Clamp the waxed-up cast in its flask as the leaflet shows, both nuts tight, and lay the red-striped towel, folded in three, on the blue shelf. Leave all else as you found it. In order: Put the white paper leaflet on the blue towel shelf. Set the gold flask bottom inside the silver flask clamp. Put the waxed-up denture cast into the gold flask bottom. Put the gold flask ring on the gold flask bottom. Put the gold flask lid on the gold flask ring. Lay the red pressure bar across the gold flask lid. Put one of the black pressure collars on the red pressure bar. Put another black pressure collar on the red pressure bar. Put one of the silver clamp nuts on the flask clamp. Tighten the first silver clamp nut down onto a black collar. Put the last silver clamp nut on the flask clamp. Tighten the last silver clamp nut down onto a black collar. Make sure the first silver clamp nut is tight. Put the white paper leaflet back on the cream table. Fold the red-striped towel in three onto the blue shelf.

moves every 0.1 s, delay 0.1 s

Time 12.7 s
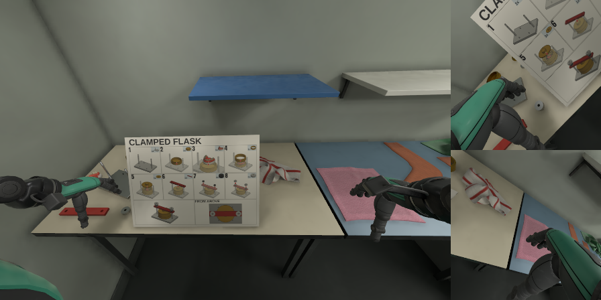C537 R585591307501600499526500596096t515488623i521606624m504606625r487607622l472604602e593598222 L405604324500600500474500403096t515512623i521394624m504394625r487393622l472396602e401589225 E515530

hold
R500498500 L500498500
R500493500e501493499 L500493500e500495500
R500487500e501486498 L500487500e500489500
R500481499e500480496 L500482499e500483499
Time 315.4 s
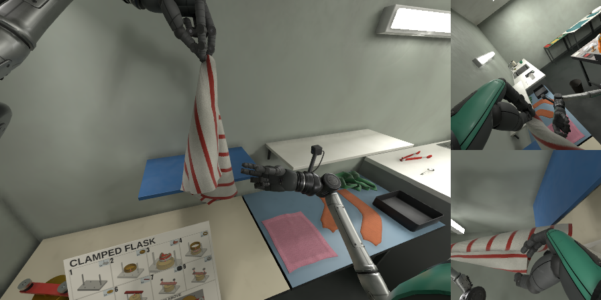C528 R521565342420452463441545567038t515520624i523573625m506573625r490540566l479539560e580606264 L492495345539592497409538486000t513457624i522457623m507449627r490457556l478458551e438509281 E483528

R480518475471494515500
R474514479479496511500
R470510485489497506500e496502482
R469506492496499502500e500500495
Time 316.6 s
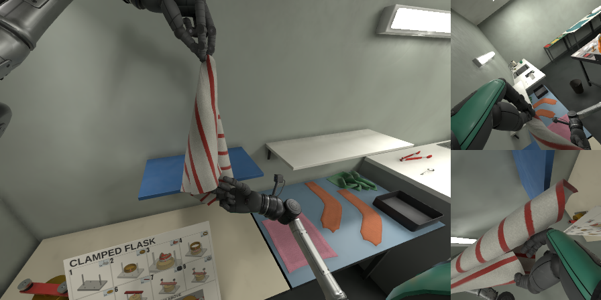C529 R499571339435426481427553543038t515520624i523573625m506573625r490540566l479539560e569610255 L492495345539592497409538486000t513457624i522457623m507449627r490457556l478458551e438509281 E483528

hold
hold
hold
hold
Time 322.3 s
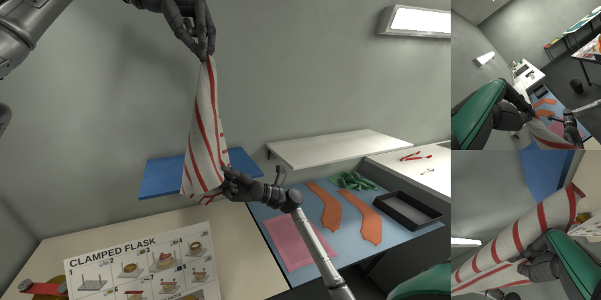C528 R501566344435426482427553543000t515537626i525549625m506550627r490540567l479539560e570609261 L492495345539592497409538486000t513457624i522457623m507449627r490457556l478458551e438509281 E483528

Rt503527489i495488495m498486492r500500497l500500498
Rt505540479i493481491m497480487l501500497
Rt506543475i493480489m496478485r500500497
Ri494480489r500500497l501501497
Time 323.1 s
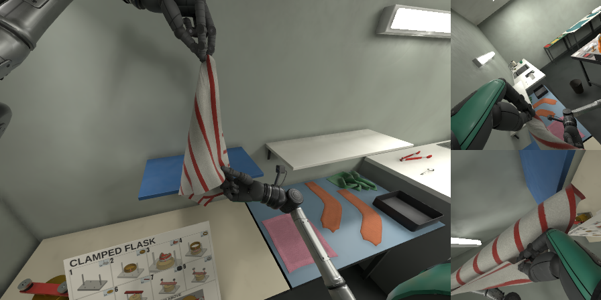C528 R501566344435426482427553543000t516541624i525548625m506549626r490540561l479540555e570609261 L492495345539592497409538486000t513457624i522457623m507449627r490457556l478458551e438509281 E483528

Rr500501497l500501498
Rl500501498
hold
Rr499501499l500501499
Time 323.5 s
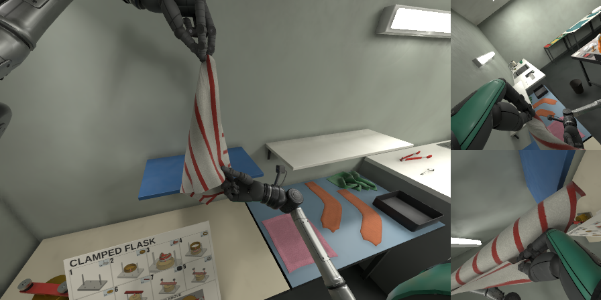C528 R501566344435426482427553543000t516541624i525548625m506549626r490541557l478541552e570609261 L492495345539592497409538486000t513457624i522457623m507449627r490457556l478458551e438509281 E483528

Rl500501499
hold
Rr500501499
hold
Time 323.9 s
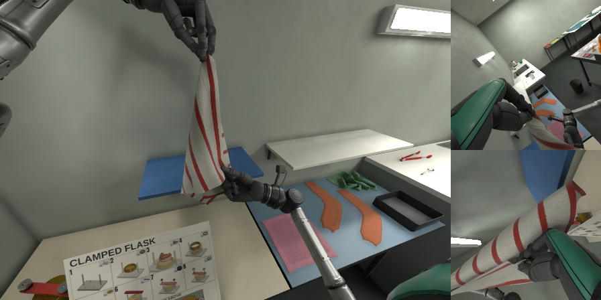C528 R501566344435426482427553543000t516541624i525548625m506549626r490542557l478542551e570609261 L492495345539592497409538486000t513457624i522457623m507449627r490457556l478458551e438509281 E483528

Rr500502499
hold
hold
hold
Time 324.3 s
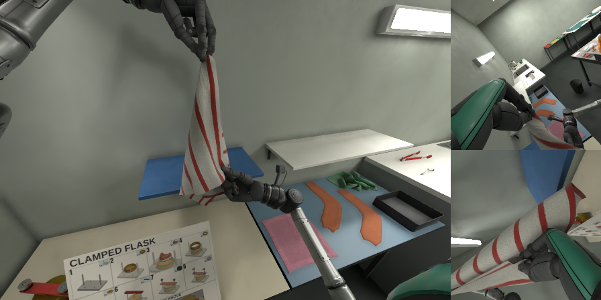C528 R501566344435426482427553543000t516541624i525548625m506549626r490543556l478542551e570609261 L492495345539592497409538486000t513457624i522457623m507449627r490457556l478458551e438509281 E483528

hold
hold
hold
hold
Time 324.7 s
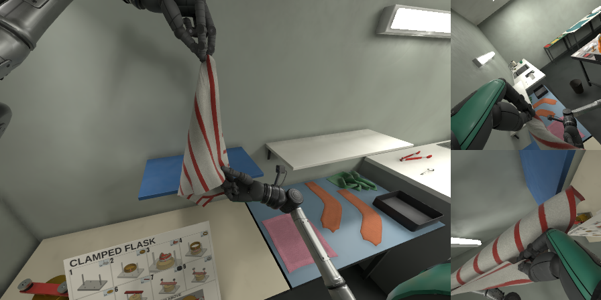C528 R501566344435426482427553543000t516541624i525548625m506549626r490543556l478542551e570609261 L492495345539592497409538486000t513457624i522457623m507449627r490457556l478458551e438509281 E483528

R504494503503501497500 L495497499499497497500
R508486506506503495500 L488495499496492494500
R513475510511507491500 L479492500493485489500
R518466514516509488500 L472490500490480484500
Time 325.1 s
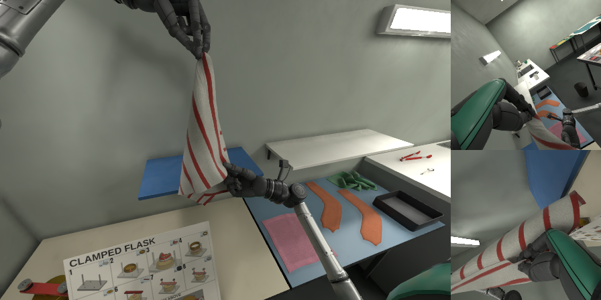C528 R503562346431431479431554549000t516541624i525548625m506549626r490543556l478542551e572608263 L489493345544590497412542477000t513457624i522457623m506449627r490457556l478458551e432512281 E483528

R520458516519510485500 L468489499489476481500
R521454516520511485500 L468489499488475480500
R520453515521511485500 L470490498488475480500
R519452514521511485500 L473493498488475481500e458523474
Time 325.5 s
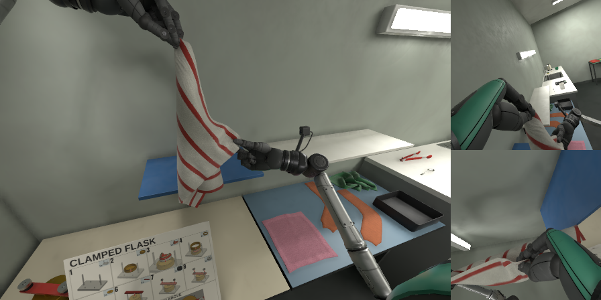C529 R510548351417451475449551569000t515541624i525548625m506549626r490543556l478542551e582602274 L479489345564577502436555447000t513457624i523457623m506449627r490457556l478458551e413525277 E483528

R517451514520511485500 L475494498488475481500m497523485
R515450513519511485500 L477495499488476481500
R513449512519511486500 L479496499488476481500
R512450512519511486500 L481498500488476481500
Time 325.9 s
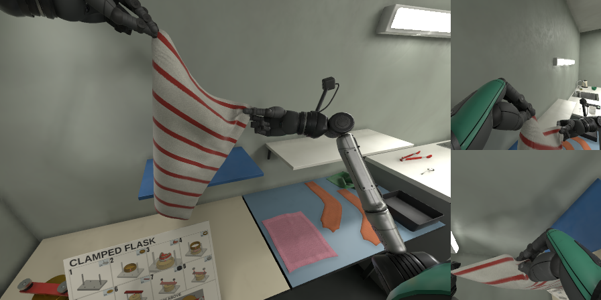C528 R518525359404482479474533591000t515541624i525548625m506549626r490543556l478542551e590589288 L467485345581555519482555418000t514454623i523456624m506450627r490457556l478458551e397533266 E483528

R509450511519510486500 L483499500488476481500t506466479
R508448510518510486500 L484500500488477482500
R506448510518511486500 L486501501489477482500
R505449509518511487500 L488501502489477482500
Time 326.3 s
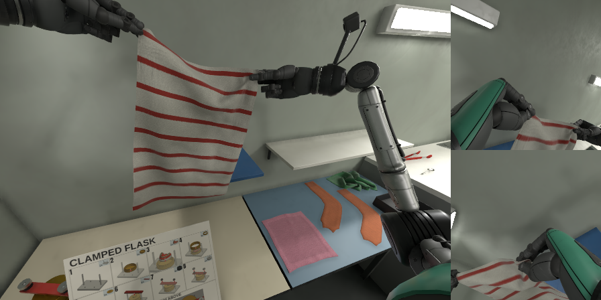C528 R521505364401507492492511599000t515541624i525548625m506549626r490543556l478542551e595571299 L460484346583538540525539411000t514454623i523456624m506451627r490457556l478458551e388533255 E483528

R503449509518510487500 L489501502489477482500
R501453511517509488500 L489502506490479484500
R495470525511506493500 L488501522493487490500
R489489540 L486501539497495496500
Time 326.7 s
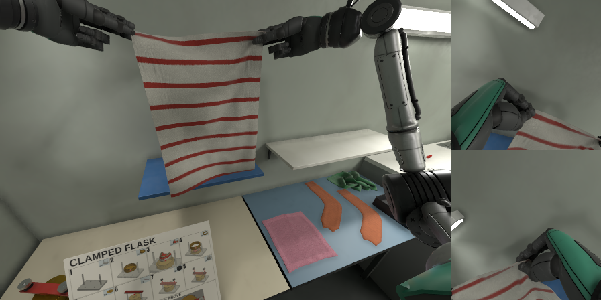C528 R523485370404525509505486599000t515542624i525548625m506549626r490543556l478542551e594554307 L455485349575526560558518420000t514454623i523456624m506451627r490457556l478458551e386531252 E483528

R485501550 L484502550e514496520
R484504552 L484503552
R485503550 L484502550
R485503548 L484503547
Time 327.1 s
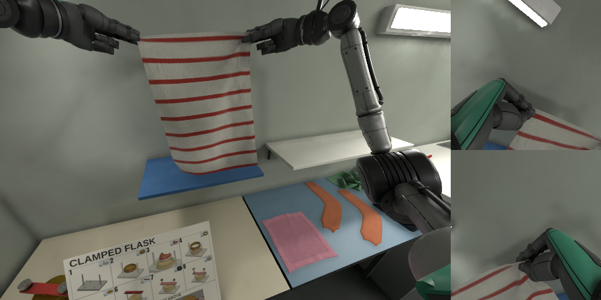C529 R517485389404526510506485599000t515542624i525548625m506548626r490543556l478542551e584547314 L448486369575526561559515421000t514454623i523456624m506451627r490457556l478458551e392530260 E483528

R486503547 L484502546
R486504547 L485502546
R486505545500501500500 L486503544
R487505542 L486504541
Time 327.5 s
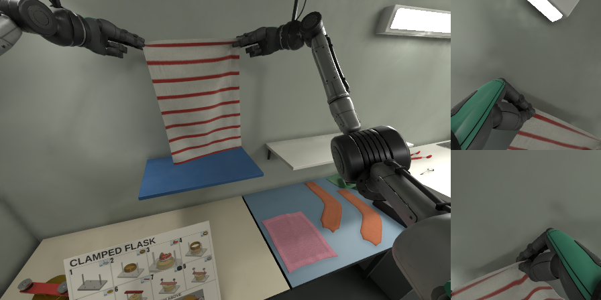C528 R512486410404526509505485599000t515542624i525548625m506548626r490543556l478542551e570538319 L442487389575526561559515421000t514454623i523456624m506451627r490457556l478458551e402528271 E483528

R490504533 L489503531
R493503522 L492501521
R496502510 L495500510
hold
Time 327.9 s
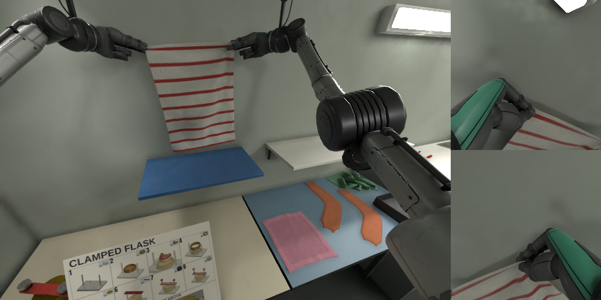C529 R508488421404526509506485599000t515542624i525548625m506548626r490543556l478542551e557520317 L438489401575526561559515421000t514454623i523456624m506451627r490457556l478458551e415524278 E483528

hold
hold
hold
hold
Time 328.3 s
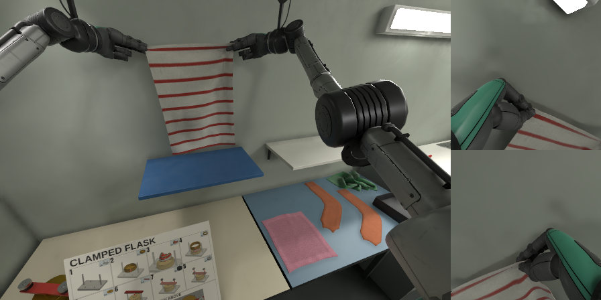C528 R508488422404526510506485599000t515542624i525548625m506548626r490543556l478542551e556518317 L438489401574526561559516421000t514454623i523456624m506451627r490457556l478458551e416524279 E483528

hold
R501500500 L499499499
hold
hold
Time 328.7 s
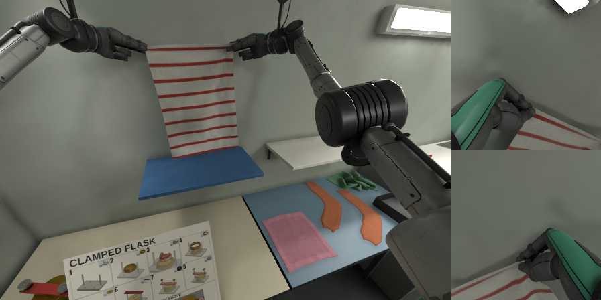C529 R508489422404526510506485599000t515542624i525548625m506548626r490543556l478542551e556518317 L438489401574526561560516421000t514454623i523456624m506451627r490457556l478458551e416524279 E483528

hold
hold
hold
hold
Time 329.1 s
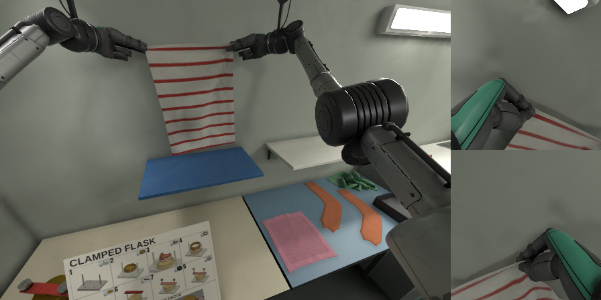C528 R508489422404526510506485599000t515542624i525548625m506548626r490543556l478542551e556517317 L438489401574526561560516421000t514454623i523456624m506451627r490457556l478458551e416524279 E483528

hold
hold
hold
hold
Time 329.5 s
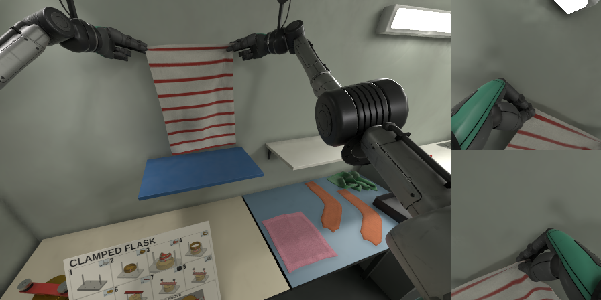C528 R508489422404526510506485599000t515542624i525548625m506548626r490543556l478542551e556517317 L438489401574526561560516421000t514454623i523456624m506451627r490457556l478458551e416524279 E483528

hold
hold
hold
hold
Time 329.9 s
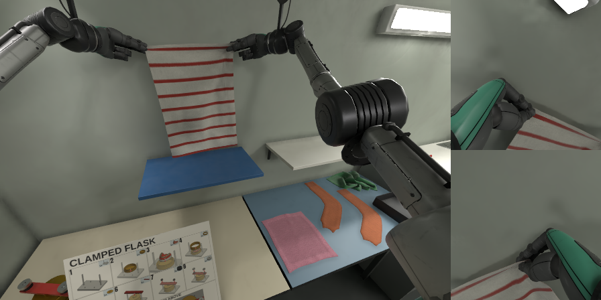C528 R508489422404526510506485599000t515542624i525548625m506548626r490543556l478542551e556517317 L438489401574526561560516421000t514454623i523456624m506451627r490457556l478458551e416524279 E483528

hold
hold
hold
hold
